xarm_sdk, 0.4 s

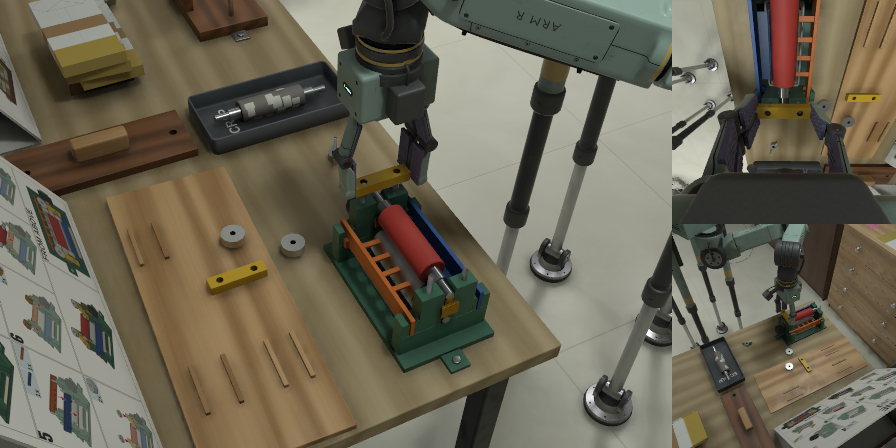R 673 -65 900, 0 1 -100, 92 -39 0, 65. Camera 1224 328 1514, -54 -44 -72, -65 76 2
arm.set_servo_cartesian([672.7, -65.3, 900.5, -179.9, -0.8, 67.1])
arm.set_gripper_position(462)

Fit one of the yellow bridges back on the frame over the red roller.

arm.set_servo_cartesian([672.6, -65.2, 890.1, -179.9, -0.8, 67.1])
arm.set_gripper_position(407)
